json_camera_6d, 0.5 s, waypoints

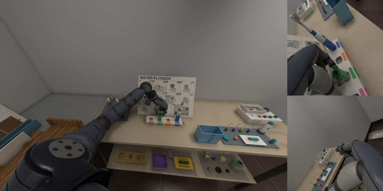R 550 299 60, -14 -40 91, 99 -11 10, 96, tips 15 -12 123, 21 106 124, 4 106 125, -13 107 122, -28 104 102. L 113 129 653, -1 81 59, -100 -6 7, 8, tips 15 -30 124, 15 -62 125, 6 -45 63, -10 -42 56, -22 -42 51. Base. Head 36 36. Camera 567, 0 -81 -59
{"right": {"position": [0.550, 0.299, 0.060], "rotation": [-0.062, -0.912, -0.406, 0.989, -0.111, 0.099], "gripper": 0.096, "thumb": [0.015, -0.012, 0.123], "index": [0.021, 0.106, 0.124], "middle": [0.004, 0.106, 0.125], "ring": [-0.013, 0.107, 0.122], "little": [-0.028, 0.104, 0.102]}, "left": {"position": [0.113, 0.129, 0.653], "rotation": [-0.093, 0.586, -0.805, -0.996, -0.063, 0.069], "gripper": 0.008, "thumb": [0.015, -0.030, 0.124], "index": [0.015, -0.062, 0.125], "middle": [0.006, -0.045, 0.063], "ring": [-0.010, -0.042, 0.056], "little": [-0.022, -0.042, 0.051]}, "base": [0.000, 0.000, 0.000], "head": [0.621, 0.627]}

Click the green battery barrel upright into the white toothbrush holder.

{"right": {"position": [0.550, 0.299, 0.060], "rotation": [-0.062, -0.912, -0.406, 0.989, -0.112, 0.099], "gripper": 0.096, "thumb": [0.015, -0.012, 0.123], "index": [0.021, 0.106, 0.124], "middle": [0.004, 0.106, 0.125], "ring": [-0.013, 0.107, 0.122], "little": [-0.028, 0.104, 0.102]}, "left": {"position": [0.114, 0.134, 0.657], "rotation": [-0.077, 0.590, -0.803, -0.997, -0.046, 0.062], "gripper": 0.000, "thumb": [0.020, -0.069, 0.104], "index": [0.023, -0.025, 0.105], "middle": [0.006, -0.045, 0.063], "ring": [-0.011, -0.043, 0.055], "little": [-0.021, -0.042, 0.051]}, "base": [0.000, 0.000, 0.000], "head": [0.620, 0.627]}
